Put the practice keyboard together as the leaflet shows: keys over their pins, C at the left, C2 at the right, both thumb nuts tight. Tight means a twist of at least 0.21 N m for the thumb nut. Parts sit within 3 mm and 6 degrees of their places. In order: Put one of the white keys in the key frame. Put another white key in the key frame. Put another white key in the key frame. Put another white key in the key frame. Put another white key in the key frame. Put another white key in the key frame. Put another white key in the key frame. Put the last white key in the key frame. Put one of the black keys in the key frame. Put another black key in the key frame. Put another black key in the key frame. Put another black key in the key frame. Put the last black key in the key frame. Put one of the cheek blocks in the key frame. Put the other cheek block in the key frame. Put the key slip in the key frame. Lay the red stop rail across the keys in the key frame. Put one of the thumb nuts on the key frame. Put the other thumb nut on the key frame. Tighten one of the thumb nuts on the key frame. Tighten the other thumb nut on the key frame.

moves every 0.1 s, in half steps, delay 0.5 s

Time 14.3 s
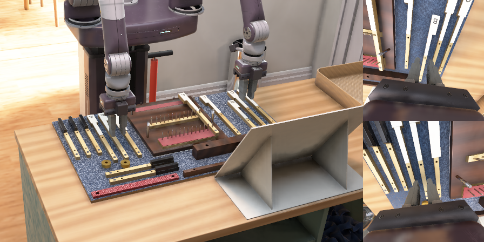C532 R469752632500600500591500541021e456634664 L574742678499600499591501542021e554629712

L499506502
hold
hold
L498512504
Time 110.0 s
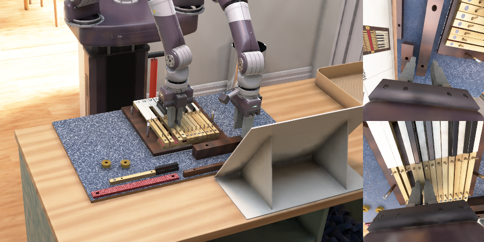C532 R511753649500600500591500541021e481639678 L563747637500600501459499591040e544653692

R498466499
R492446486
R482438470500502500500
R473456449500522500500
R467480431500544500500
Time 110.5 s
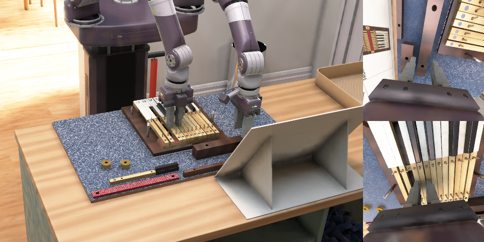C532 R511753649499600500591501541018e481639678 L563748637500600501459499591040e544653692

R467496431498556499500
R472498439498562499500
R476498448498564499500
R475498454498564499500
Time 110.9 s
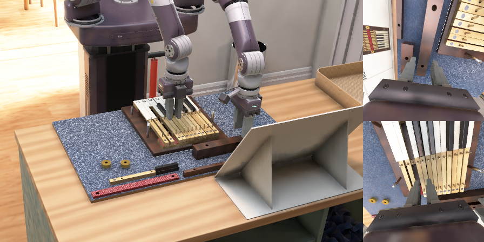C532 R508741642500600500594500535018e476632677 L563747637500600501459499591040e544653692

R477498455498564499500
R477500455498564499500
R478500453496564498500
R479498452497562496500
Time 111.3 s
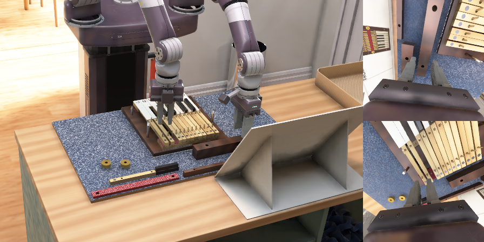C532 R503741630500600500600500496018e472636670 L563748636500600501459499591040e544653692

R475500450499562497500
R474500444498562499500
R468506434498554499500
R465514426498542499500
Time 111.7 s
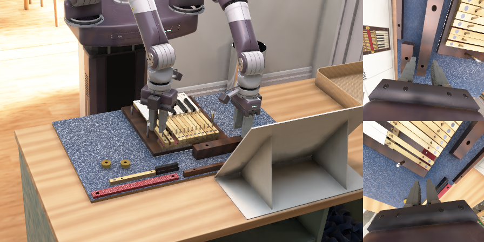C532 R498741619501600499586499450018e469639665 L563747637500600501459499591040e544653692

R468532430498524499500
R475548445498508499500
R485546469
R496534491
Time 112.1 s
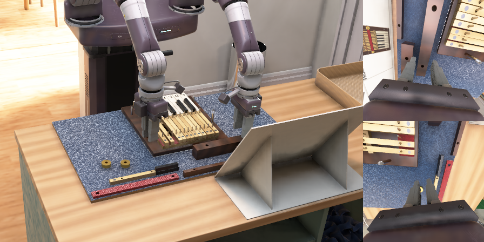C532 R491742605501600498551498414018e465646658 L563747637500600501459500591040e544653692

R500520500
R501512503
R501506503
hold
